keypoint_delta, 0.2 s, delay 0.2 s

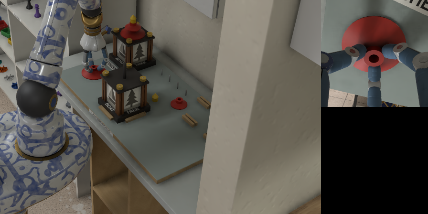R -191 1126 1661, 0 100 0, 45 0 -89, 23, tips 0 -20 147, 17 10 147, -16 9 147. Base. Camera 1173, 3 62 79, 100 -5 0

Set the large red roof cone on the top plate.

R500501500509500483492500517t500512494i482489490m519489489 B500500500
